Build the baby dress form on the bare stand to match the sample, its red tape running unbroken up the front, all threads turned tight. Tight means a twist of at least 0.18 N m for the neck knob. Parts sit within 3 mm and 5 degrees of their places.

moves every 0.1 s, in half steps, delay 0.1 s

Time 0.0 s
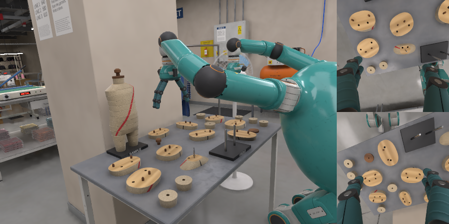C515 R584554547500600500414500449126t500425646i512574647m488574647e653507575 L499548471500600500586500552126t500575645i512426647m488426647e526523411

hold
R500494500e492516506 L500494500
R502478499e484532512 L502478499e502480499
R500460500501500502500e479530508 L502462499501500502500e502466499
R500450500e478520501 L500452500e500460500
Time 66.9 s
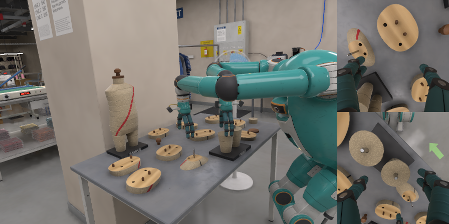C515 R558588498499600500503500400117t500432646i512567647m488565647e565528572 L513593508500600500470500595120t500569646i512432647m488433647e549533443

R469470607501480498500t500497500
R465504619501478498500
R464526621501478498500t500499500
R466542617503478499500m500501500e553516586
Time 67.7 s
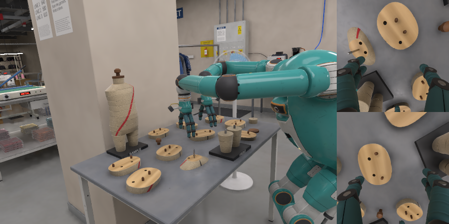C515 R545595545501600500533499406126t500426646i512572647m488572646e583528607 L515592509500600500473500596120t500569646i512432647m488433647e549533442

R481570567502488501500 L600468515500532500500
R491558537502492501500 L619464521500538500500
R496540511 L624466526498540499500e501476504
R500522500 L625476537499540497500e502480528
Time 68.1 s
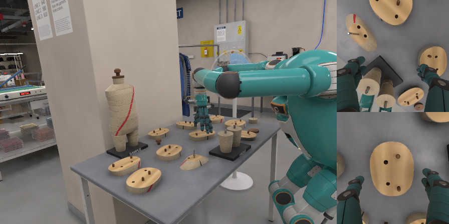C515 R542607557501600500540499409126t500426646i512572647m488572646e589534613 L534586512499600500493500600120t500569646i512432647m488433647e548530438

L623488549499538497500
L619496562499538497500
L615504569501538498500
L609518574501536498500
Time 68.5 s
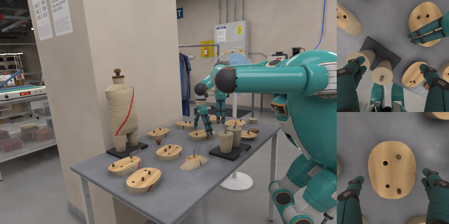C515 R542610557501600500541500409126t500426646i512572647m488572646e589535612 L563583524499600500526500597120t500569646i512432647m488433647e549527448

L605532575501536498500
L596552568500536500500
L585572558500534500500
L567586540501528498500
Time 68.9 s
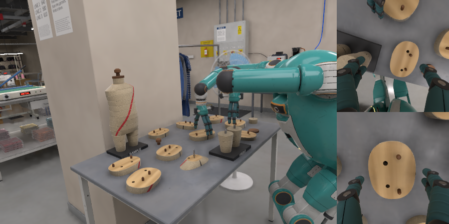C515 R542610557501600500541500409126t500426646i512572647m488572646e589535612 L585591539499600500550501586120t500569646i512432647m488433647e555531467

L549586524501522498500
L528570511502514501500
L513548506502506501500
L504524501
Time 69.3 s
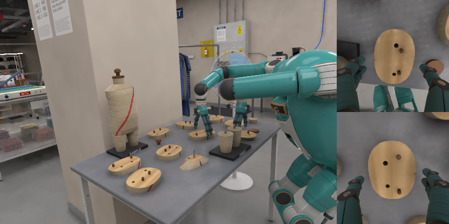C515 R542610557501600500541500409126t500426646i512572647m488572646e589535612 L594608543500600500562500578120t500569646i512432647m488433647e560540477

hold
L500500500
hold
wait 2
L500510500t500495500i500504500m500504500
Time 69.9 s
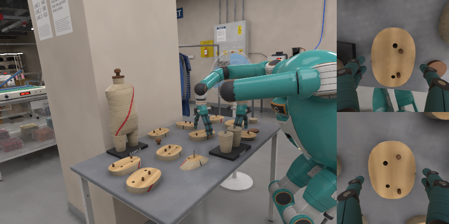C515 R542610557501600500541500409126t500426646i512572647m488572646e589535612 L594610544500600500562500578120t500569646i512432647m488433647e560542477

L500522500
L500528500500502500500i500504500
L500530500t500497500i500504500m500504500
L500524500i500504500
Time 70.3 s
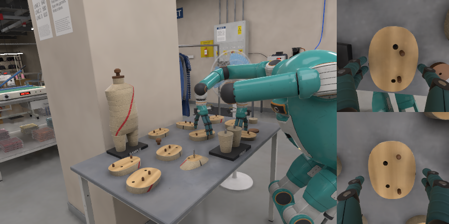C515 R542610557501600500541500409126t500426646i512572647m488572646e589535612 L594614544500600500563500578111t500564646i512436647m488437647e561544477

L500516500t500498500i500504500m500503500
L500508500t500498500i500504500m500504500
Lt500497500i500504500
Lt500497500i500504500m500504500
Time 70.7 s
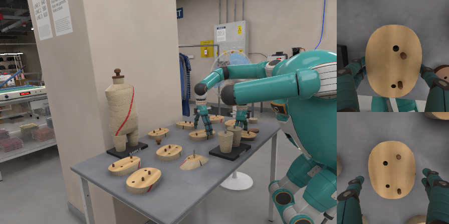C515 R542610557501600500541500409126t500426646i512572647m488572646e589535612 L594617543500600500563500578103t500561646i512441647m488441647e561546477

Lt500502500i500504500m500504500
Li500504500
Lt500499500i500499500m500499500
Lt500490501i500503500m500502500
Lt500483501i500508501m500508501
Lt500481501i500513501m500514501
L500496500t500484501i500514501m500514501
